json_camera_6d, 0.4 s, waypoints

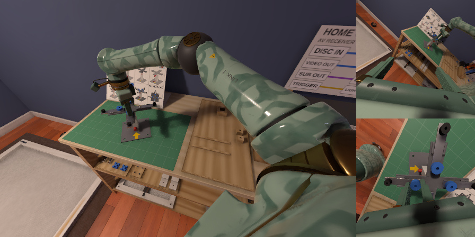R -216 -32 581, 0 74 68, -51 -58 63, 25. L -421 260 36, 1 -23 97, 93 -35 -9, 110. Base. Head -40 43. Camera 533, 0 -74 -68
{"right": {"position": [-0.216, -0.032, 0.581], "rotation": [-0.858, 0.345, -0.379, -0.513, -0.580, 0.632], "gripper": 0.025}, "left": {"position": [-0.421, 0.260, 0.036], "rotation": [-0.359, -0.908, -0.215, 0.933, -0.347, -0.092], "gripper": 0.110}, "base": [0.000, 0.000, 0.000], "head": [-0.689, 0.743]}

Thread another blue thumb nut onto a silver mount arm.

{"right": {"position": [-0.217, -0.033, 0.581], "rotation": [-0.854, 0.352, -0.383, -0.520, -0.579, 0.628], "gripper": 0.037}, "left": {"position": [-0.420, 0.260, 0.036], "rotation": [-0.358, -0.908, -0.215, 0.934, -0.347, -0.092], "gripper": 0.110}, "base": [0.000, 0.000, 0.000], "head": [-0.689, 0.743]}
